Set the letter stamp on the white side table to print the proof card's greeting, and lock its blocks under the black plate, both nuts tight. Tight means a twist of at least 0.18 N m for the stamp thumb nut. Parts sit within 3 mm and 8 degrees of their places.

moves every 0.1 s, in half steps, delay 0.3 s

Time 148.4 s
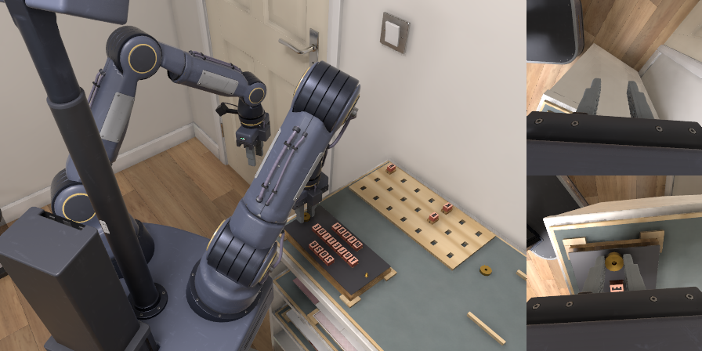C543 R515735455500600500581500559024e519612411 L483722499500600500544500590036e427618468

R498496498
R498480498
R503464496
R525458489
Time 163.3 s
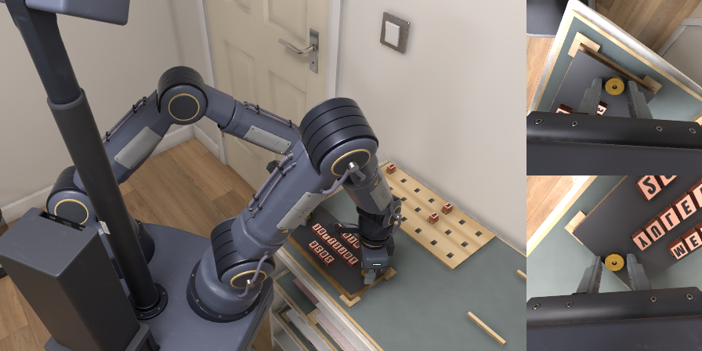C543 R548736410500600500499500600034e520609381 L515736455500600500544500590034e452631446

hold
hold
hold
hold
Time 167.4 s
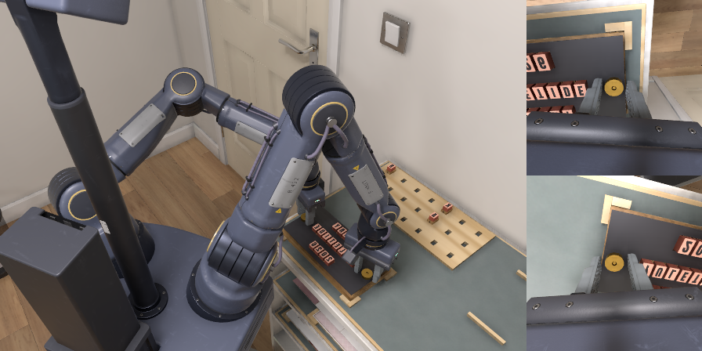C543 R548736410500600500420500561037e515607400 L515736455500600500456500590034e446654484

R498498498500390500500 L498498498500390500500
R498496500500376500500 L496498499500376500500
R498498500500376500500 L498496500500374500500
R498498500500374500500 L498498500500374498500e501478484
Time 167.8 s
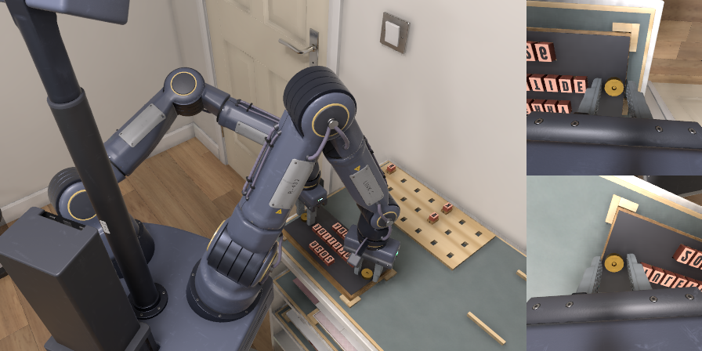C543 R548736410500600500409500541034e515607399 L515736455500600500437500578034e446653484

R498498500500372500500 L498498500500372498500
R496498499500372500500 L496498499500374500500
R496498499500374500500 L498498498498374500500
R498498500500376500500 L498498500498374500500
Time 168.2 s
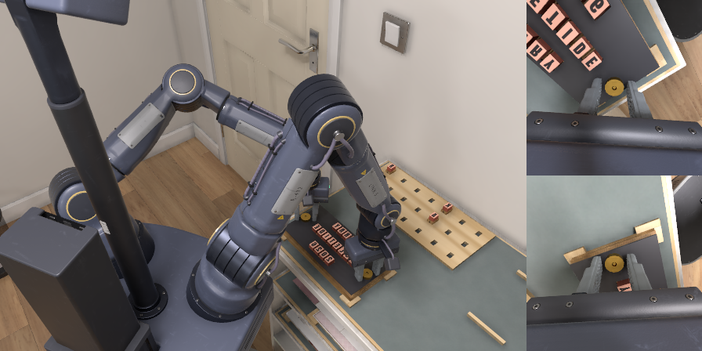C543 R548736410500600500410500456034e517607393 L515736455500600500400500500034e446648480

R498498500500376500500 L498498500500374500500e505480477
R498498500500372500500 L498498500500372500500
R498498500500376500500 L498498500500376500500
R498498500500374500500 L496498499500374500500
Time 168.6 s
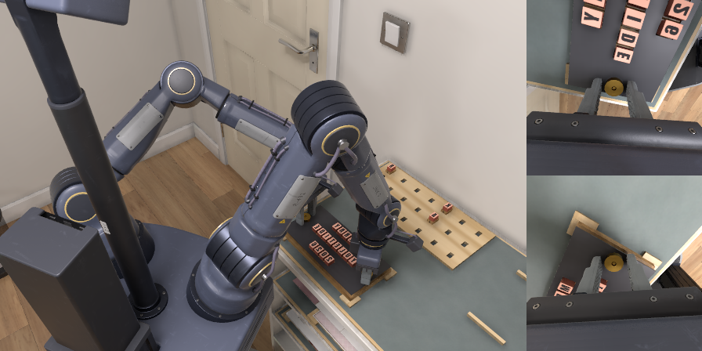C543 R548736410500600500479500402034e518608390 L515736455500600500437500422034e447643475

R498498500500374500500 L496498499500374500500
R498498498500376500500 L498498500500376500500
R496498497500374500500 L498498500500374500500
R496500499500376500500 L498498498500376498500e505486468
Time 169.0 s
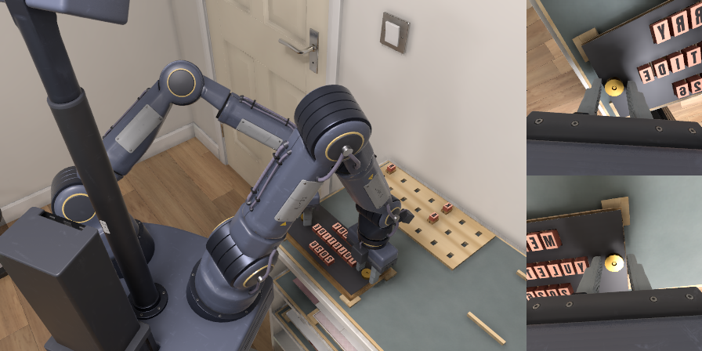C543 R548736410500600500564500423034e519608387 L515736455500600500523500403034e448638469

R496500499500372500500 L496498497500374498500
R498498500500374500500 L498498500498374500500
R498498500500372500500 L498498500498372500500
R498498500500374498500 L498498500500376500500
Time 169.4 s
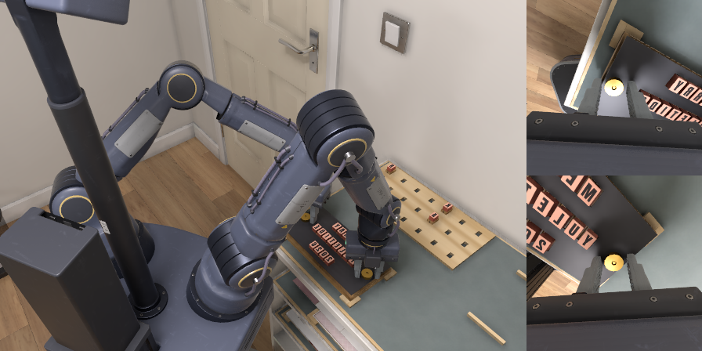C543 R548736410500600500600500501034e520608385 L515736455500600500590500456034e449634461

R498498500500376500500 L496498499500376500500
R498498500500376500500 L498498500500374500500
R498498500500400500466 L498500500500400500466
R498498498500448500500 L498500498500450498500
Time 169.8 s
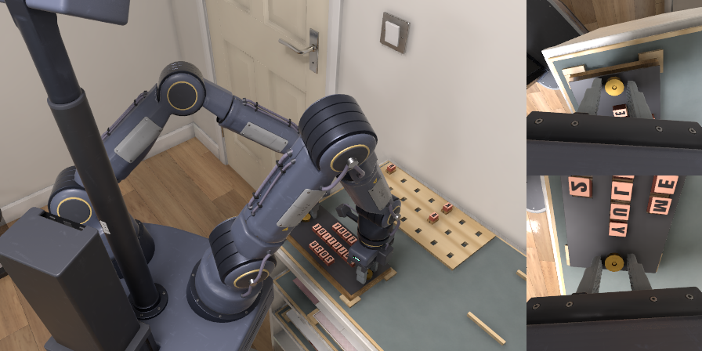C543 R548736410500600500561500579034e520609383 L515736455500600500590500543034e451632453

R498498500 L498498500500486498500
hold
L498498500
hold
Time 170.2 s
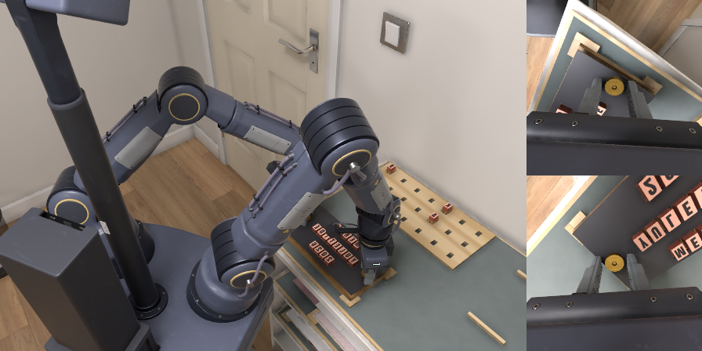C543 R548736410500600500499500600030e521609382 L515736455500600500544500590034e452631446

R496498497500526500500 L496500499500526500500
R496498497500574500500 L496500499502574500500
R496498497500612500500 L496500499502612500500e494508546
R496498499500624500500 L496500499500624500500
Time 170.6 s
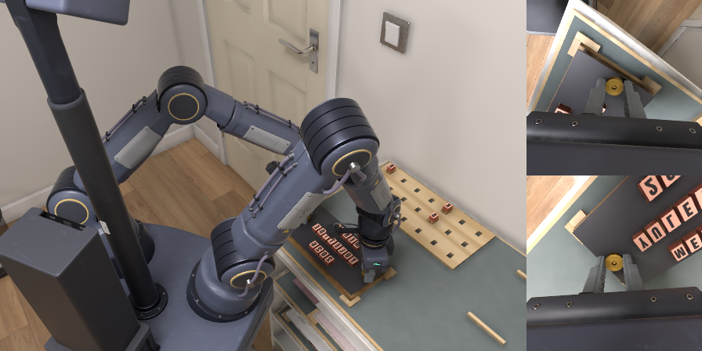C543 R548736410500600500499500600023e521609382 L515736455500600500543500590023e452630446

R498498500500624500500 L498500500500624500500
R498498500500626500500 L498500500500626500500
R498498500500626500500 L498500500500626500500
R498498500500624500500 L498500500500624500500
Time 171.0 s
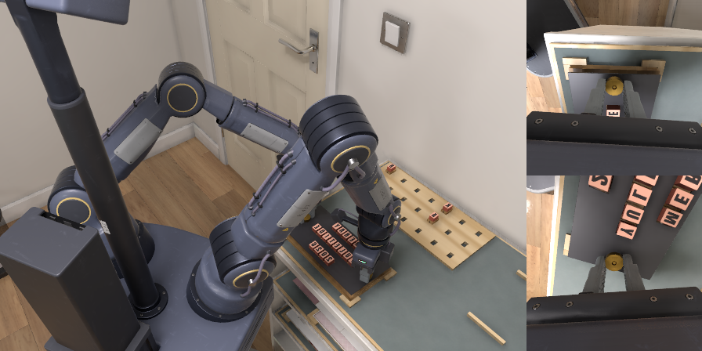C543 R548736410500600500560500580023e520609383 L515736455500600500590500544023e451631453

R498498500500626498500 L498500500500626500500
R498500500500626500500e499500506 L498500500500626500500
R498500500500628500500 L498500500502628500500
R498500500500626500500 L498500500502624500500e496526538
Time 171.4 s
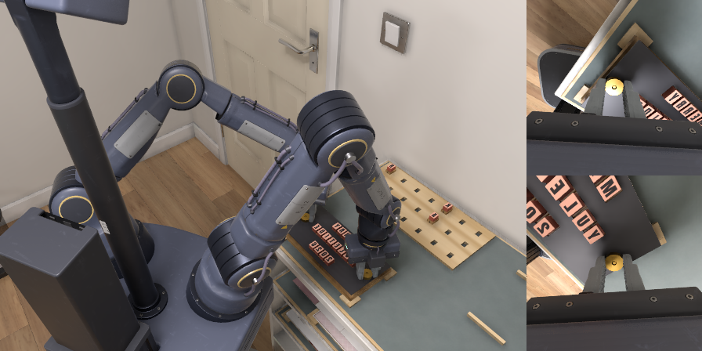C543 R548736410500600500600500502023e520608385 L515736455500600500590500457023e449634462

R500500500500624500500 L498500500500624500500
R500500500500624500500 L498500500500624500500
R500500500500624498500 L498500500500624500500
R500500498500626498500 L498500498500626500500
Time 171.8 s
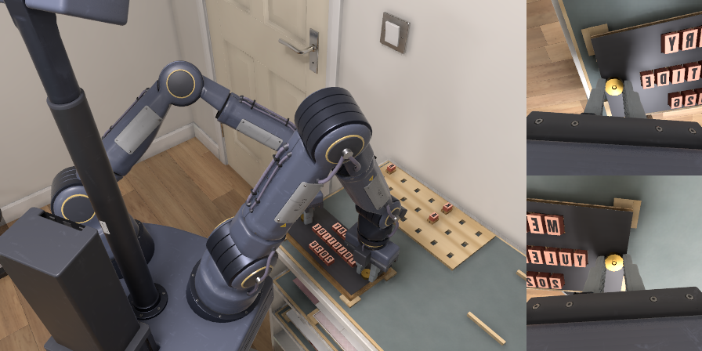C543 R548736410500600500564500423023e519608387 L515736455500600500522500403023e448638469

R500500498500626500500 L498500498500626500500
R500500498500626500500 L498500498500626500500e497528526
R500500498500626500500 L498500498500626500500
R498500498500628498500 L498500498500628500500
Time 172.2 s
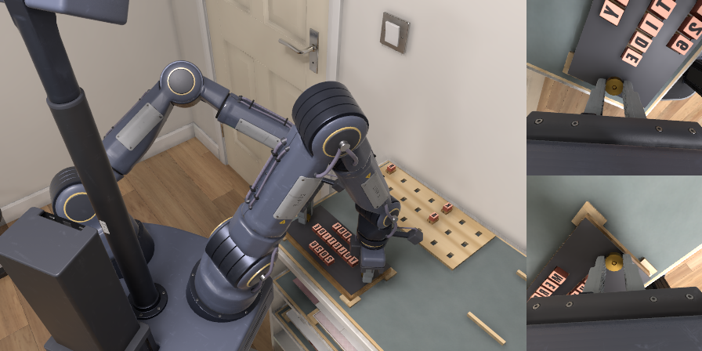C543 R547736410500600500480500402023e518608390 L515736455500600500438500421023e447643475

R498500498498624498500 L498500498500624500500
R498500498498624500500e495500522 L498500498500624500500e497530522
R498500498500628500500 L496500497500628500500
R498500498500626500500 L496500497500626500500
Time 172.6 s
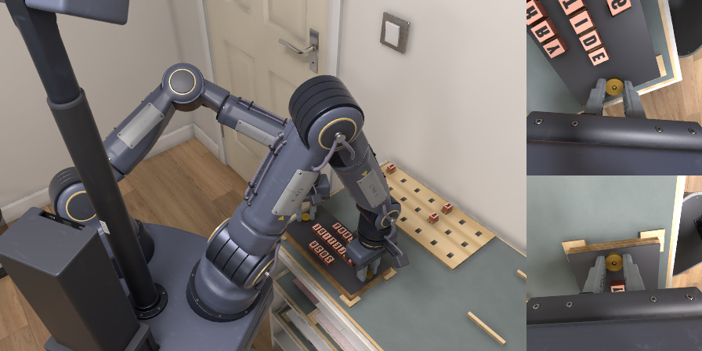C543 R548736410500600500411500455023e517607394 L515736455500600500400500499023e446648480

R498500498500596500515 L496500499500598500514
R498500498500550500511 L496500499500550500511
hold
hold
